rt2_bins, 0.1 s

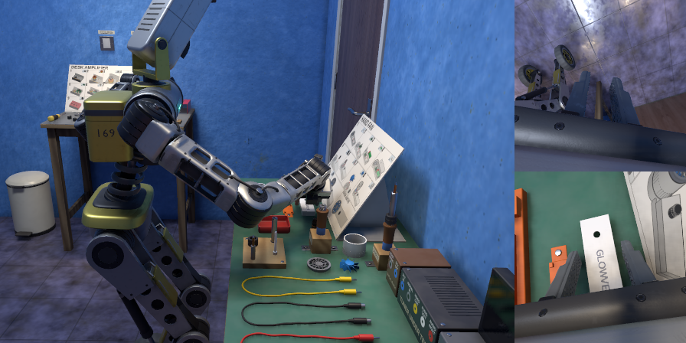R 497 42 24, 5 68 -73, 100 -7 0, 53. L -118 534 113, 0 0 -100, 65 76 0, 27. Base. Camera 217 -1203 570, 9 94 -33, 100 -9 2

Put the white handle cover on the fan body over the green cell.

0 128 128 128 128 128 128 174 128 128 128 128 128 128 193 128 128 128
